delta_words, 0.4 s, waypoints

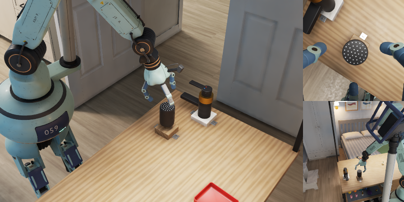R 50 899 1115, 30 95 3, -57 21 -79, 96, tips 0 -56 146, 49 27 146, -48 28 147. Base. Camera 1084, 0 64 77, 100 0 0

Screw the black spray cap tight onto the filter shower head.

R left 12 up 31 away 1 tipnear 5 ccw 3 tipright 19 open 1t500500500i500500500m500500500
